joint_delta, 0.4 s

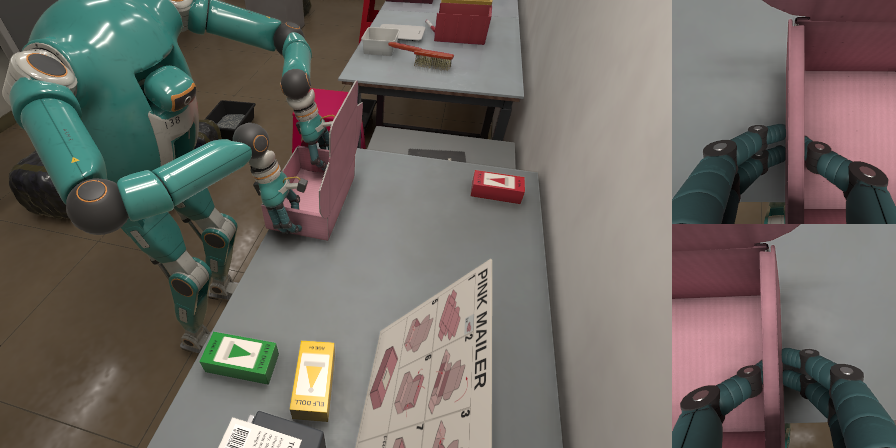R joints 67 54 -59 106 -122 82 -27, 508 -179 42, 29 0 -96, 1 -100 1, 3, tips 0 -17 144, 12 4 145, -12 3 144. L joints 72 39 -62 100 -126 87 -21, 509 80 39, 29 -1 -96, -4 -100 -1, 4, tips 0 17 143, 12 -4 144, -12 -3 144. Torso joints 467. Base. Camera 816 -805 726, -22 68 -70, 96 28 -3

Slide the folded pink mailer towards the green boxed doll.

R499501500498501497497497t500522490i500484491m500486493 L500499499498500499499496t500479490i500515492m500515492 B517446501
